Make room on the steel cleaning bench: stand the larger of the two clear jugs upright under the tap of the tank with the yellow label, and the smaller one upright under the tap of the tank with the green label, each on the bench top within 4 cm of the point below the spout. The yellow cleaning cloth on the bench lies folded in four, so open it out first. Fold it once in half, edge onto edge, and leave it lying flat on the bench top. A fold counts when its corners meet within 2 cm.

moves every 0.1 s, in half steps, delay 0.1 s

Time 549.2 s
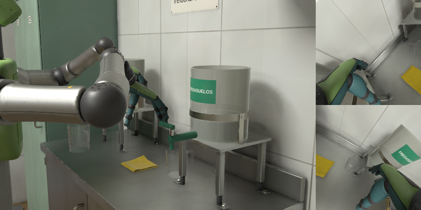C510 R489561517500600500594500535096t515488623i521606624m504606625r487607622l472604602e473531425 L472551611500600501406501465096t515512623i521394624m504394625r487393622l472396602e386539648

hold
R485508519507500504500t500506501i500494501m500494500r500494500l500496502
R462524550520498508500t500511501i500489501m500488500r500488500l500491504
R448534570529496513500t500511501i500488501m500488500r500488500
R442538576531496514500t500512500i500488500m500488500r500488500
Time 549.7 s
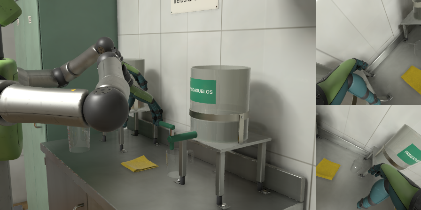C510 R485563522497600507594500535091t515494624i521599625m504600625r488600622l472600604e474533427 L472551611500600501406501465096t515512623i521394624m504394625r487393622l472396602e386539648

R441536578531498514500t500512500i500489500m500488500r500488500l501494503e511542535
R440536577533498515500t500512500i500489500m500488500r500488500l501490503e508544536
R440538577534498513500t500513500i500489500m500488500r500488500l501485502
R441540578532496512500t500511500i500489500m500488500r500488500l500486501
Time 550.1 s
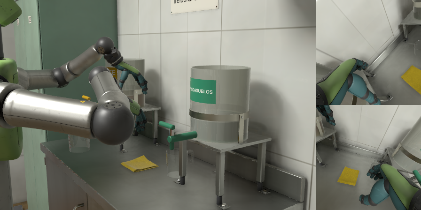C510 R470572542485593532593502538057t515510624i521583626m504583625r488583622l473588609e476542435 L472551611500600501406501465096t515512623i521394624m504394625r487393622l472396602e386539648

R441540578531496514500t500510500i500488500m500488500r500489500l500488500
R441540578533498515500t500508500i500494500m500495500r500495500l500495500
R442538576533498515500t500502500i500496500m500496500r500496500l500496500e487572543
R442538576531498514500t500503500l500497500e481574544
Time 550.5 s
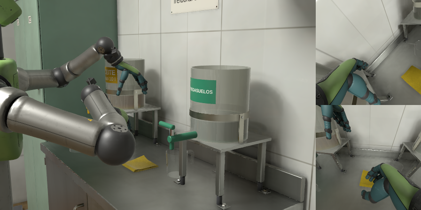C510 R459579558476583551591502540035t515521624i521571626m504571625r488572622l473575609e475558445 L472551611500600501406501465096t515512623i521394624m504394625r487393622l472396602e386539648

R442540576532498512500t500502499i500496499e471584546
R441542578532496512500t501510498i500494499m500497499e462590548
R441542578531498514500t500502500i500499500m500499500e454590546
R441542578533498515500t500499501i500502501e442592546
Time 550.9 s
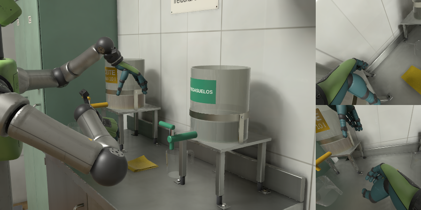C510 R446587576467566568590501543027t515526624i521567625m504569625r488570622l473572609e470575455 L472551611500600501406501465096t515512623i521394624m504394625r487393622l472396602e386539648

R442542576532498512500m500501500e434588545
R442542576532498512500i500502500m500501500e425586544
R456532558524498510500
R482516527
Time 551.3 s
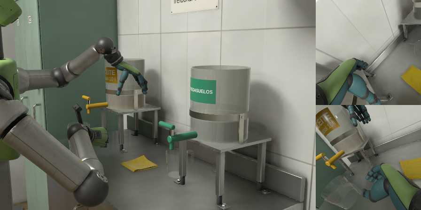C510 R431596595458541581589500546029t515525625i521569626m504569625r488570622l473572609e456594465 L472551611500600501406501465096t515512623i521394624m504394625r487393622l472396602e386539648

hold
hold
hold
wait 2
R503500499
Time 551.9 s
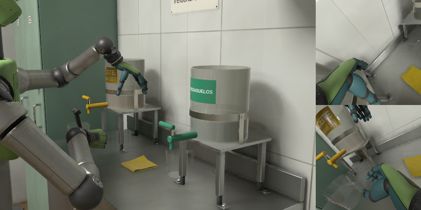C510 R430596597458539582589500546029t515525625i521569625m504569625r488570622l473572609e452598467 L472551611500600501406501465096t515512623i521394624m504394625r487393622l472396602e386539648

hold
hold
R498500504
R487504520
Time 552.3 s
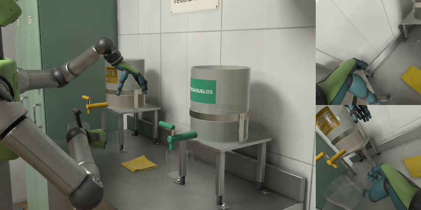C510 R430596597458539582589500546029t515525625i521569625m504569625r488570622l473572609e452598467 L472551611500600501406501465096t515512623i521394624m504394625r487393622l472396602e386539648

R477510540
R472512549
R474510545e480508546
R484506526
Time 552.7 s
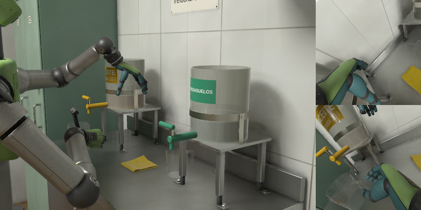C510 R425598606458539582589500546029t515525625i521569625m504569625r488570622l473572609e448600474 L472551611500600501406501465096t515512623i521394624m504394625r487393622l472396602e386539648

hold
R500500500
hold
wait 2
Rt500506500i500495500m500495500r500495500l500495500
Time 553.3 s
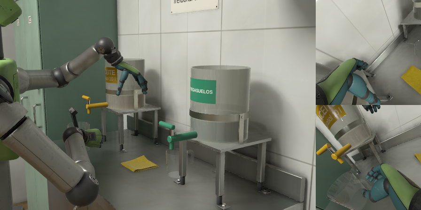C510 R424599608458539582589500546029t515525625i521569625m504569625r488570622l473572609e447600478 L472551611500600501406501465096t515512623i521394624m504394625r487393622l472396602e386539648

hold
Rt500506500i500495500m500495500r500495500l500495500
Rt500505500i500495500m500495500r500495500l500495500
Rt500505500i500495500m500495500r500495500l500495500
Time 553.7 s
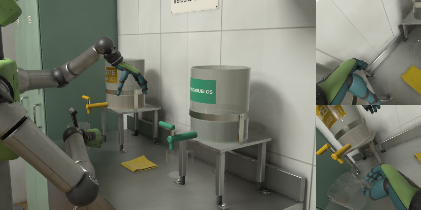C510 R424599608458539582589500546019t515530625i521565625m504565625r488565622l473567609e447600478 L472551611500600501406501465096t515512623i521394624m504394625r487393622l472396602e386539648

Rt500505500i500495500m500495500r500494500l500495500
Rt500505500i500494500m500495500r500494500l500495500
Rt500505500i500494500m500495500r500494500l500495500
Ri500494500m500497500r500494500l500495500
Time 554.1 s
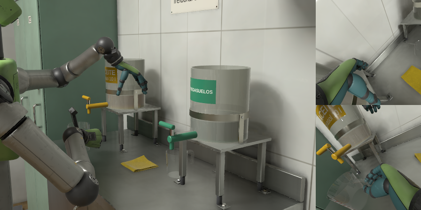C510 R424599608458539582589500546007t515536625i521558626m504558626r488557622l472560609e447600478 L472551611500600501406501465096t515512623i521394624m504394625r487393622l472396602e386539648

Rt500500499i500494499m500500499r500495500l500495500
Rt501514495i500494498m500496498r500498499l500495500
Rt502526489i499490495m500493497r501496498
Rt504535483i499486493m501491496r501495498
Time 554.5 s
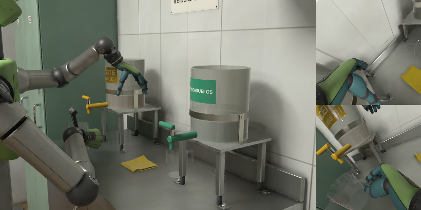C510 R424599608458539582589500546003t516537625i521552625m504557625r487554622l472554609e447600478 L472551611500600501406501465096t515512623i521394624m504394625r487393622l472396602e386539648

Rt503532484m501491496r501495498
Rt502529485m501490495
Rt501528486
hold
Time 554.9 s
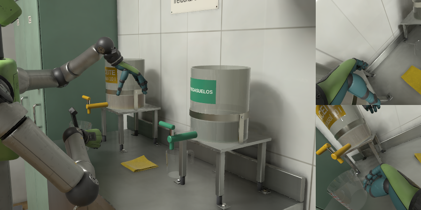C510 R424599608458539582589500546000t517541623i524552625m505556625r488552621l472553609e447600478 L472551611500600501406501465096t515512623i521394624m504394625r487393622l472396602e386539648

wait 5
R509488500
R521478499
R531484501
R538492500
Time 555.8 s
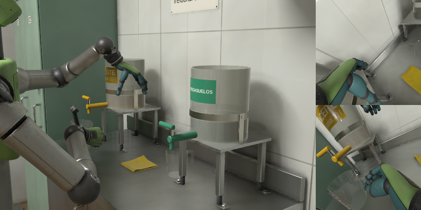C510 R426597608458539582589500546000t517540624i524552625m505556625r488552621l472553609e448599478 L472551611500600501406501465096t515512623i521394624m504394625r487393622l472396602e386539648

R538504500e519486490
R534508500e516488490
R521506499e508494493
Re501498498
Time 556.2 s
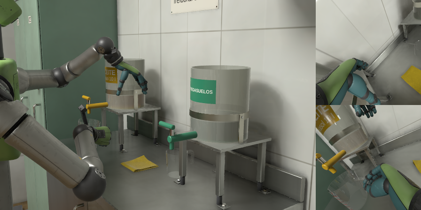C510 R434597608458539582589500546000t517540624i524552625m505556625r488552621l472553609e452596476 L472551611500600501406501465096t515512623i521394624m504394625r487393622l472396602e386539648

Rt500528486i496486493
hold
hold
hold
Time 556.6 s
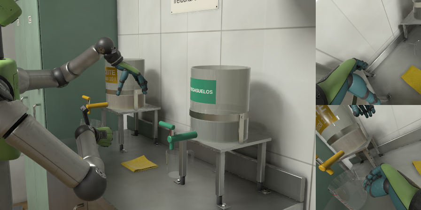C510 R435597608458539582589500546000t517541623i521552624m505556625r488552621l472553609e453595476 L472551611500600501406501465096t515512623i521394624m504394625r487393622l472396602e386539648

R500502500
R500506500
R500508500
R500508500
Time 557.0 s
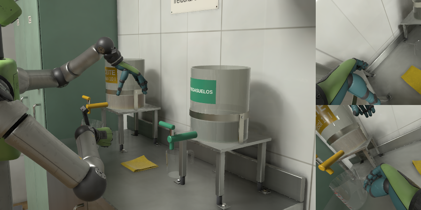C510 R435598608458539582589500546000t517541623i521552624m505556625r488552621l472553609e452596476 L472551611500600501406501465096t515512623i521394624m504394625r487393622l472396602e386539648

R500508500
R500508500
R500508500
hold
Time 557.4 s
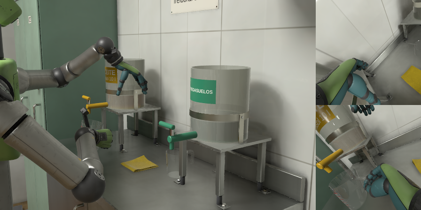C510 R435599608458539582589500546000t517541623i521552624m505556625r488552621l472553609e452597476 L472551611500600501406501465096t515512623i521394624m504394625r487393622l472396602e386539648

Rt500527487i499487494m500490495r501496498
R500500500
hold
hold
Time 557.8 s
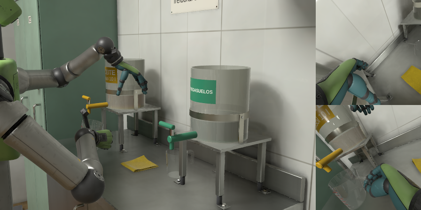C510 R435600608458539582589500546000t517541623i521552624m504556625r488552621l472553609e451597476 L472551611500600501406501465096t515512623i521394624m504394625r487393622l472396602e386539648

hold
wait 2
R495494504495500493500
R489490508490500484500
R484488510490500481500t499526487m500489494
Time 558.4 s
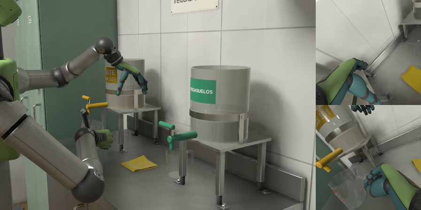C510 R435599608459541581589499546000t517541623i521552624m504556625r488552621l472553609e452596476 L472551611500600501406501465096t515512623i521394624m504394625r487393622l472396602e386539648

R485490508490500481500
R490494506
R496498503497500496500
R500500500
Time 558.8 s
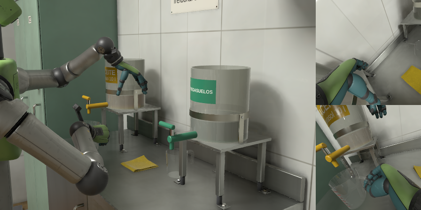C510 R432598610464551578588491546000t516541623i521552624m503556625r488551621l472553609e453594481 L472551611500600501406501465096t515512623i521394624m504394625r487393622l472396602e386539648

hold
Rt499520491i499490496m501491495r500498499
Rt500507498i500497499m501497499r500499500
Rt500499500i500501500m500501500r500501500l500501500
Rt500499500i500501500m500501500r500501500l500502500
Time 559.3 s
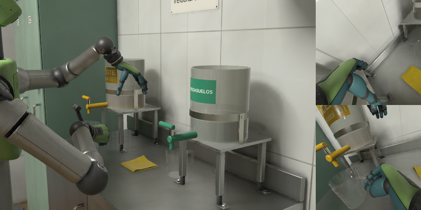C510 R432598610465551578588491546000t516541623i521552624m503556625r488552621l472553609e453593481 L472551611500600501406501465096t515512623i521394624m504394625r487393622l472396602e386539648

Rt500499500i500502500m500502500r500502500l500503500
Rt500499500i500502500m500502500r500502500l500503500
Rt500495499i500506500m500506499r500505500l500506500
Rt499487500i500512501m500510500r500511500l500513500
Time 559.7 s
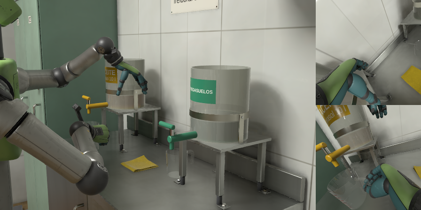C510 R432598610465551578588491546003t516538624i521554624m503559625r488554621l472555609e453594481 L472551611500600501406501465096t515512623i521394624m504394625r487393622l472396602e386539648

Ri500511501m500508500l500512500
Rt499492501i500508501m501504501r500510500l500509500
Rl500504500
hold
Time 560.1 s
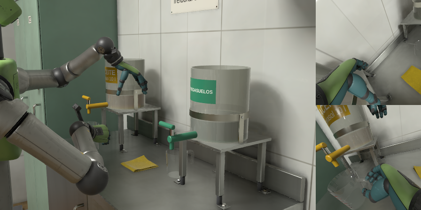C510 R432598610465551578588491546026t515526624i521566625m503568625r488566621l472568609e453593481 L472551611500600501406501465096t515512623i521394624m504394625r487393622l472396602e386539648

hold
hold
R519494460t500496500i500505500m500505500r500504500l500505500
R538490423500504500500t500490500i500511500m500511500r500510500l500511500e528492424
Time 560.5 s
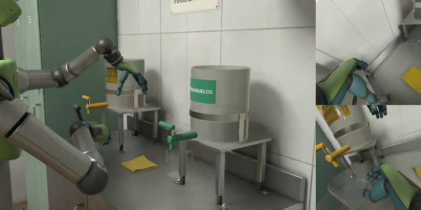C510 R432598609464551578588491546027t515525624i521567625m504568625r488569621l472570609e453593481 L472551611500600500406501465096t515512623i521394624m504394625r487393622l472396602e386539648

R548496426502516501500t500485500i500515500m500515500r500515500l500514500e510504429
R547502448504528502500t500482500i500517500m500516500r500517500l500517499e482524452
R548506455504534502500t500482500i500518500m500517500r500516500l500516497e469534464
R549506453502536501500t500482500i500518500m500518500r500514500l500514495e470530471
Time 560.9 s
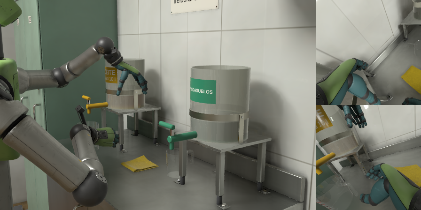C510 R442597595474550582593491535057t515511625i521583626m504583626r488584621l472586610e455595467 L472551611501600500406501465096t515512623i521394624m504394625r487393622l472396602e386539648

R550506452502536501500t500487500i500511500m500514500r500513500l500509496e471528474
R549504453504536500500t500492500i500505500l500506497e472524476
R547504452504536500500i500502500r500505500e474522480
R548504451504536502500e473520482
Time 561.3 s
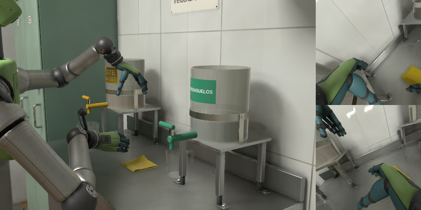C510 R453598585496548588599491509093t515492624i521600626m504601626r488601622l472600605e449601461 L472551611500600500406501465096t515512623i521394624m504394625r487393622l472396602e386539648

R547504452504536502500e476518485
R546504452503536499500i500501500e476516490
R543504452503536499500e479514493
R544504451503536499500
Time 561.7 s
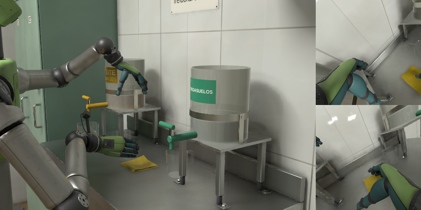C510 R466598573523545586597492479095t515491624i521602626m504602626r488603622l472601604e443605457 L472551611500600500406501465096t515512623i521394624m504394625r487393622l472396602e386539648

R542504454503536499500
R539504455503536499500
R537504459503536499500e486510509
R537506459503536499500e490506511
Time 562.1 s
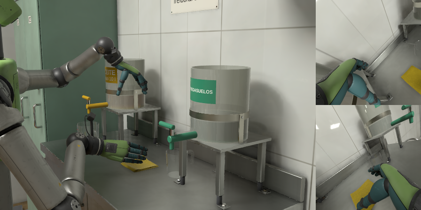C510 R475599564543543579590492456096t515491624i521602625m504602626r488603622l472601604e438608457 L472551611500600501406501465096t515512623i521394624m504394625r487393622l472396602e386539648

R538506461503536499500e488508514
R535506464503534499500e487508520
R535506467503536499500e490506524
R535506471503536499500e491504529
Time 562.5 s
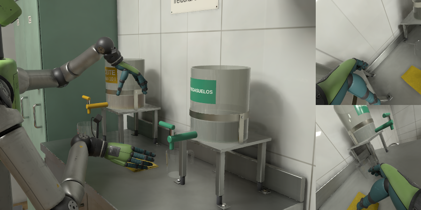C510 R485600553565541564572493431096t515491624i521602625m504602626r488603622l472601604e436610460 L472551611500600501406501465096t515512623i521394624m504394625r487393622l472396602e386539648

R535506476504536502500e493502535
R539506477504536502500
R542506484503536499500
R541506490503532499500
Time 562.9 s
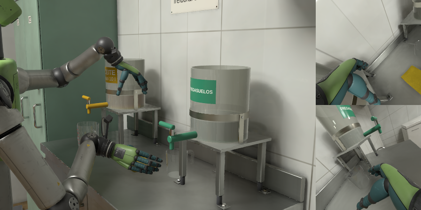C510 R494601547580540545551496414096t515491624i521602625m504602626r488603622l472601604e435610467 L472551611500600501406501465096t515512623i521394624m504394625r487393622l472396602e386539648

R526502493502520501500
R508500497
hold
hold
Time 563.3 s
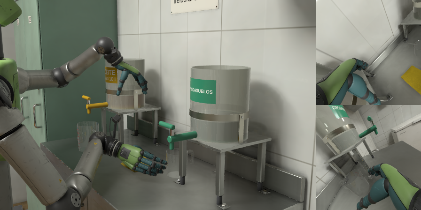C510 R499602546585540535540497408096t515491624i521602625m504602626r488603622l472601604e434610473 L472551611500600501406501465096t515512623i521394624m504394625r487393622l472396602e386539648

R525498504500514500500
R551498506500528500500
R557500512499530502500e527466566
R553500514499526502500e543454556
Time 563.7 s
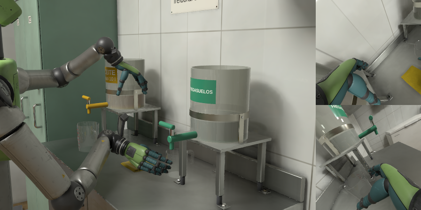C510 R506601546589540524527496404096t515491624i521602625m504602626r488603622l472601604e436608480 L472551611500600501406501465096t515512623i521394624m504394625r487393622l472396602e386539648

R549498514503520499500e546454542
R543498513507512499500e535462527
R525498508e520478513
hold
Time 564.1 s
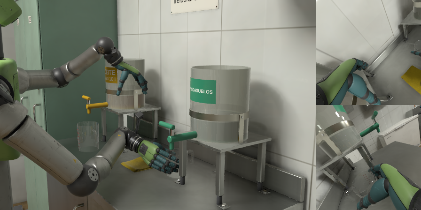C510 R516601549591539513514499401096t515491624i521602625m504602626r488603622l472601604e444598489 L472551611500600501406501465096t515512623i521394624m504394625r487393622l472396602e386539648

R500500500500500500500
hold
R500500500t500503500i500497500m500498500r500497500l500498501
Rt500505500i500495500m500496500r500495500l500496502
Rt500505500i500495500m500496500r500495500l500496502
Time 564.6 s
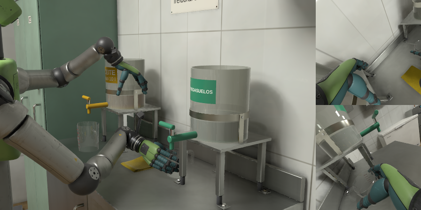C510 R517601549591539513514499401092t515493624i521600626m504601626r488601622l472599605e445597490 L472551611500600501406501465096t515512623i521394624m504394625r487393622l472396602e386539648

Rt500505500i500496500m500496500r500495500l500495502
Rt500505500i500495500m500496500r500495500l500496502
Rt500505500m500496500r500495500
Rt500505500i500496500m500496500r500495500l500496502
Rt500505500i500496500m500495500r500495500l500493502
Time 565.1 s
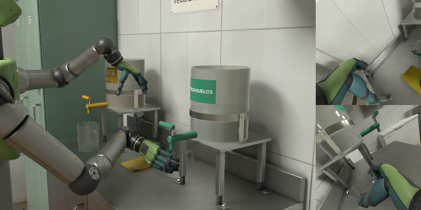C510 R517601549591539513514499401079t515500624i521594626m504596626r488594622l472593608e445597490 L472551611500600501406501465096t515512623i521394624m504394625r487393622l472396602e386539648

Rt500505500i500496500m500495500r500495500l500496501
Rt500501500i500501500m500495500r500495500l500497500
Ri500501500m500495500r500495500l500501499
Rt500503500i500499500m500500499r500498500l499503499
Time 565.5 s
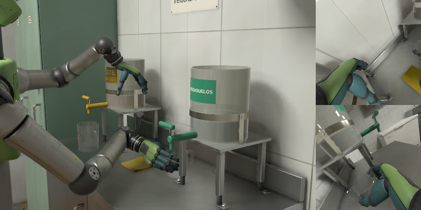C510 R517601549591539513514499401071t515504624i521591625m504590626r488588621l473585610e445598490 L472551611500600501406501465096t515512623i521394624m504394625r487393622l472396602e386539648

Rt500510500i500495500m500500499
Rt501516500i500492500m500499500
Rt501517500i500492500m500496500
Ri500491500m500495500r500498500l499503498
Rl499502498
Rm500495500
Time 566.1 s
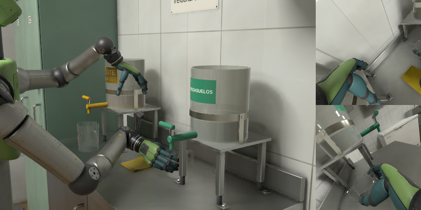C510 R517601549591539513514499401069t515506624i521590625m504589625r488587621l473583611e445598490 L472551611500600501406501465096t515512623i521394624m504394625r487393622l472396602e386539648

hold
R495496497500498500500
R465484480500486500500e485528459
R437474456502476501500e458558424
